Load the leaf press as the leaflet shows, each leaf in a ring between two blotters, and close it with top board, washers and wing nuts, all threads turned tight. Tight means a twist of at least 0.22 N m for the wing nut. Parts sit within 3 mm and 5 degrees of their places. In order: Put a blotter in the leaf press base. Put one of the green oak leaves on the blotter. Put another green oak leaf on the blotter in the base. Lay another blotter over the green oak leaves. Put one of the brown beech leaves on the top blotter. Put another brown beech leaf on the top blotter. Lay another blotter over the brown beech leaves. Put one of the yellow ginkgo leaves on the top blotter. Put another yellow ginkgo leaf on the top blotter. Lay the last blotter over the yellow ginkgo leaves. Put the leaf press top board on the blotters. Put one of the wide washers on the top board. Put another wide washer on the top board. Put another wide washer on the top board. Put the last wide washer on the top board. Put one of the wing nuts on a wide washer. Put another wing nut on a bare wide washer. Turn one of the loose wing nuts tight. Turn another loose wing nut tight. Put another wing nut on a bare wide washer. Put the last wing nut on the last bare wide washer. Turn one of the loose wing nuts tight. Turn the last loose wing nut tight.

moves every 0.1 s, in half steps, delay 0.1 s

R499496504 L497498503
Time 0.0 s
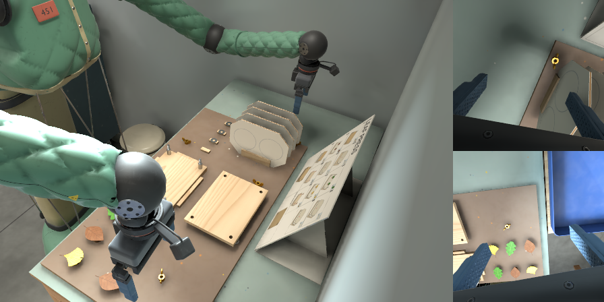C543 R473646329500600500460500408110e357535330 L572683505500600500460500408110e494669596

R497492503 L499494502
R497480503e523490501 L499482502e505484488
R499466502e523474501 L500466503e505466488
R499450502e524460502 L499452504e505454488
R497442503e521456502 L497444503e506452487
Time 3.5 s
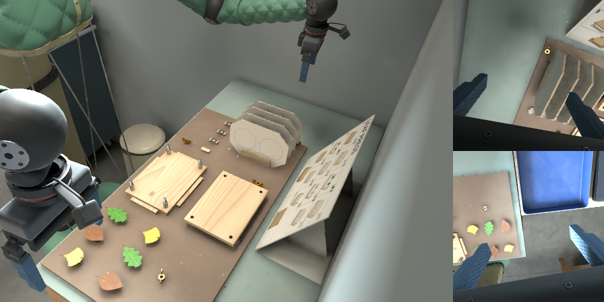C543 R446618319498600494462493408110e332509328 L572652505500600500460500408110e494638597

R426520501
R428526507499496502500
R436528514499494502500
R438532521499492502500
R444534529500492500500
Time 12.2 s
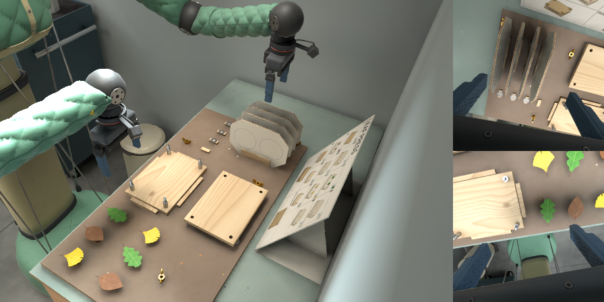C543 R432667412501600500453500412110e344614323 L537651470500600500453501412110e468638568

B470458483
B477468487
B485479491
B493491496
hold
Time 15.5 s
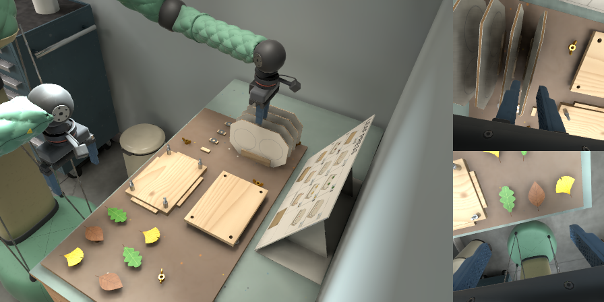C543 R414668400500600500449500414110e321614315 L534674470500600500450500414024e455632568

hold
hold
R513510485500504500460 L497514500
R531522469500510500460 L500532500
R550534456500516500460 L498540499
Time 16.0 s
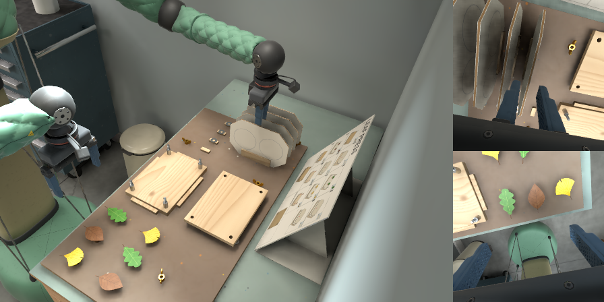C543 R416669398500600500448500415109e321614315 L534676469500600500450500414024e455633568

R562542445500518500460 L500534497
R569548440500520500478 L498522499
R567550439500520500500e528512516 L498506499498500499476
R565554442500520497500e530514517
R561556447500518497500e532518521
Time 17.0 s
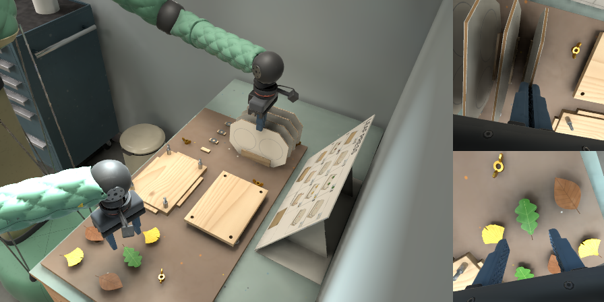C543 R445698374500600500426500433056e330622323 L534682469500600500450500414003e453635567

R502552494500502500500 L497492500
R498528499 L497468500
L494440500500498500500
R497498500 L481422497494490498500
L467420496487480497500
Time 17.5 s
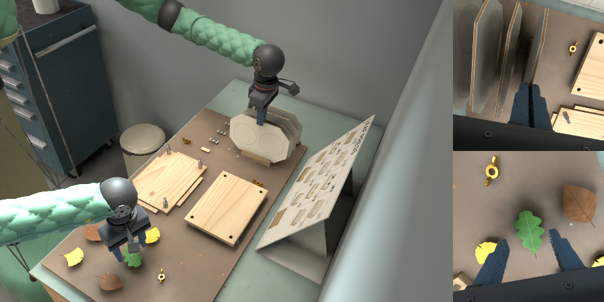C543 R447708373499600500424500434056e331627326 L533673469501600498452499412003e454633569

L455442494481474494500
L453468494478470495500
L450484494475468495500
L450486494475468495500
L450488494477468493500e461532525
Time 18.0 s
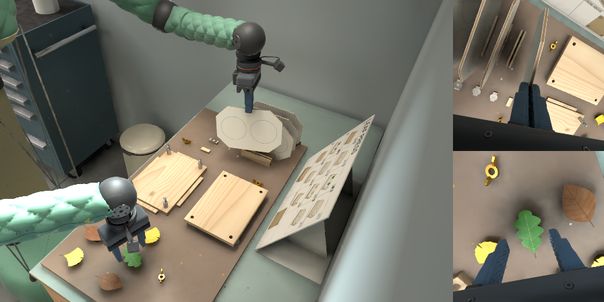C543 R446708373500600500424500434056e331627326 L522664468508598480476483404003e445640579

L448488493477466493500
L447490492477468493500
L444494489475468495500
L441496487477468493500
L438498487477468493500
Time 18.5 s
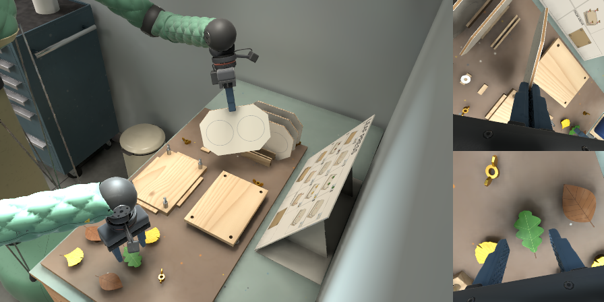C543 R446708373500600500425500434056e331627326 L510663466520592466500465406003e434647586

L435502484477468493500
L433506483477468493500
L427508481477466493500
L426512479477466493500
L423516477477466493500
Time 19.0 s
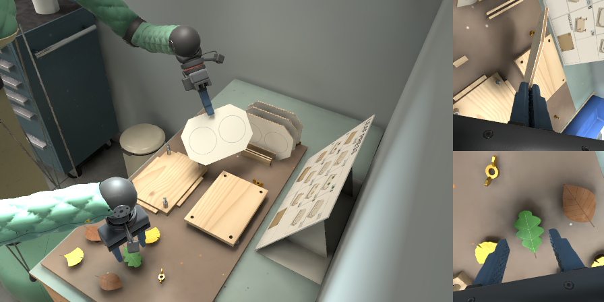C543 R446708373500600500425500434056e331627326 L493664462537582456524447419003e416660589

L418518473477468493500
L417520472477468493500
L415522473477468493500
L415524473477468493500e368556451
L414526472477468493500e362550446
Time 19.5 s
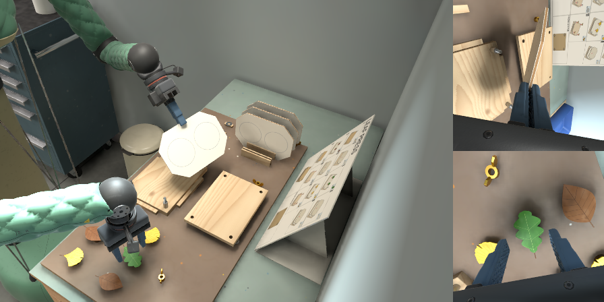C543 R446708373500600500425500434056e332627326 L473670455554570454541430442003e386676582

L415528473478468492500e356542441
L421532475480468493500e352532440
L434546479481474494500e365520446
L452562483485480496500e389510458
L475568489491488498500e433504474
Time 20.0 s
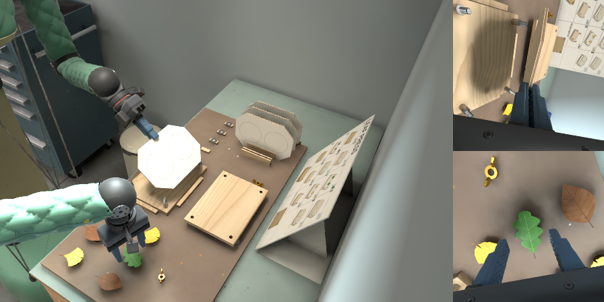C543 R446708373500600500425500434056e332627326 L454679448569559458549419467003e348686570

L491560495e469500487
L502536501e494500495
L502512504e504502495
Le508504494
hold
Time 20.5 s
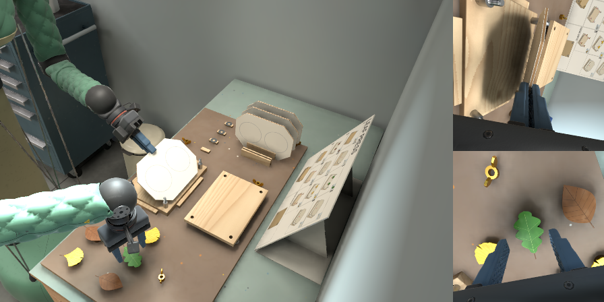C543 R446708373500600500425500434056e332627327 L452690447571558459550418471003e337686567

hold
hold
L500498503
R499496504 L502498504
hold
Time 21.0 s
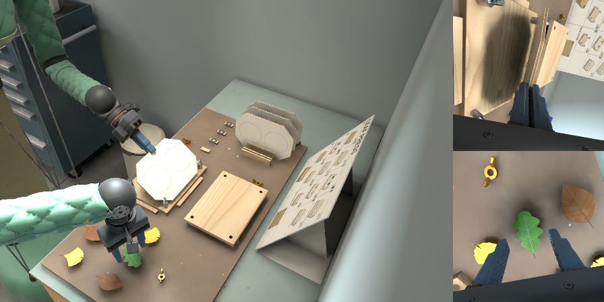C543 R446708373500600500425500434056e332627326 L452690447571558459550418471003e337686567

L500498506
L499498504
hold
L499500502
L500508506
L500512506498498499500
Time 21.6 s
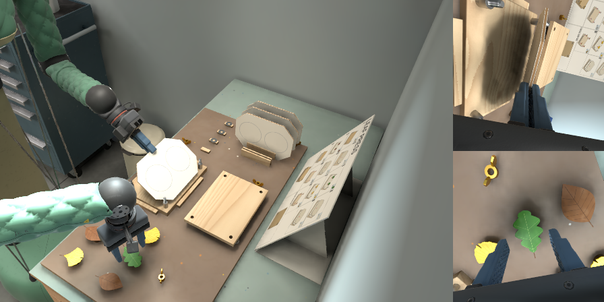C543 R446708373500600500425500434056e332627326 L452690447571558459550418471003e337686567

hold
R500496503 L499502502500500500513
hold
hold
hold
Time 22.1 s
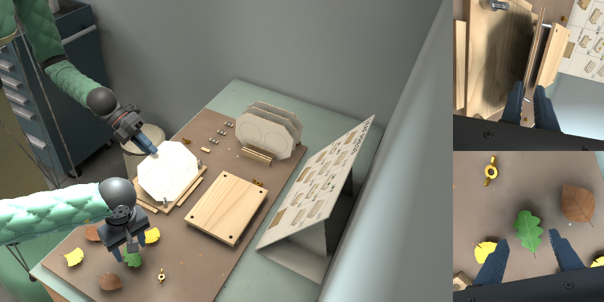C543 R446707373500600500425500434056e332627326 L452692448571558459550418471016e337686567

R499504502 L495510506e505498504
R499516502 L487532510e492496509
R497526503 L481550513e481496513
R497526503498502499500 L481556513e478496508
R499518502 L485554511e483496504
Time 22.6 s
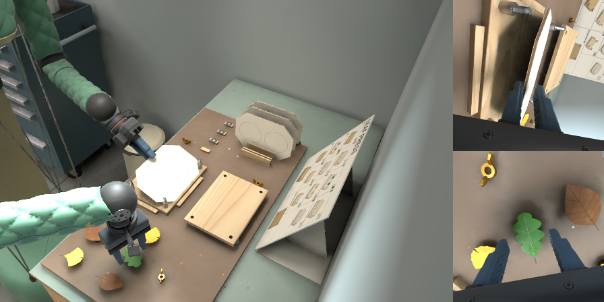C543 R446712373500600500424500434056e332628327 L450700449571558459550418471016e334685569

R500508500 L488548508e489498501
R499502502500500500484 L487534510e490500502
L481514513e486498507
L477494515501502498500e496496515
L480472512504506501500
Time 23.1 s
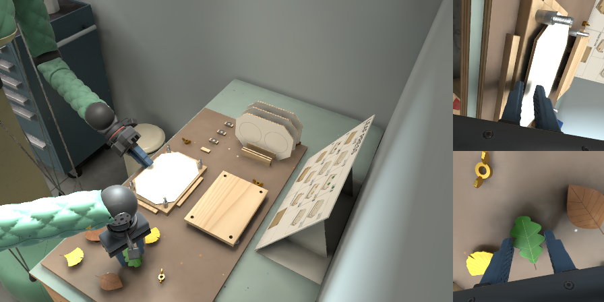C543 R446714373500600500424500435044e332630328 L445708452571557459549418471016e327683573

L492450509510514503500
R500496503500500500496 L504430508515522504500
L521424510519528506508e638490554
L542432512522532505500
R500482503 L562444516523532507500
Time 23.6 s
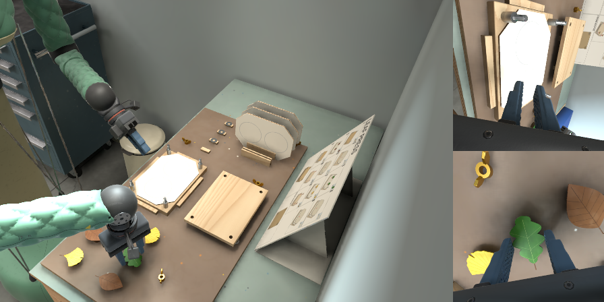C543 R446714373500600500424500435043e332630328 L447694453562564455546424454019e343682582

R499454504e509482489 L574452518523532507500
R505432522498496499500e519476490 L580456520523534507500
R513428556500492500500e537484505 L580458520522532508500
R522444592500488500500e555498525 L581456522523532507500
R527468607500488500500e566510540 L580460520523532507500
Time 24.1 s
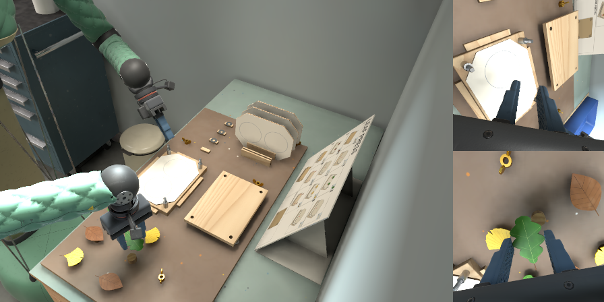C543 R449700383500600500427500432043e337626328 L468682458544578455531440426024e392669594

R529488614500486500500e571518549 L581464522523532507500
R530494617500486500500e574520558 L581464522522534508500
R531496615500486500500e573518562 L580468523522534508500
R528496613500486500500e572518563 L578472522522532505500
R528496613501486498500e571516565 L577476520522532505500
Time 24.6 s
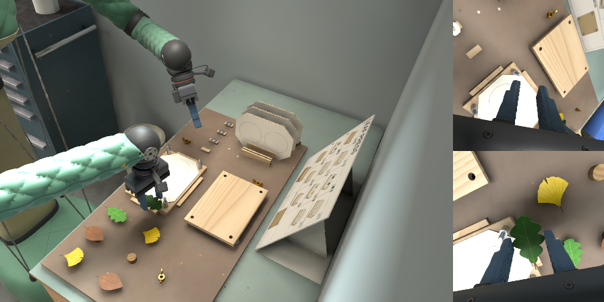C543 R457699412500600500436499423043e354630341 L489675464526588461510458410024e420653596

R528496615501486498500e571514571 L577476520523532507500
R528498613500488500500e570512575 L578478522523532507500
R527502607500488500500e568512578 L577484520523532507500
R526508603501488498500e562514576 L580488523522532505500
R523516593501488498500 L577490523522530505500
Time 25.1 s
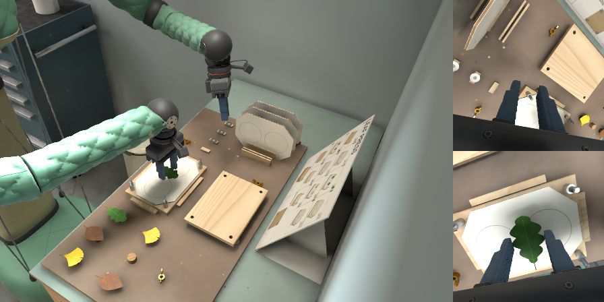C543 R464700438500600500444500417043e367632355 L508672469513595473487475404024e436642592

R516528577500490500500 L577492523525530505500
R510538547500494500500 L576490522525532505500
R502534523 L577492520522532505500
R498516509 L578494522522530505500
R497502500 L567502520520526504500
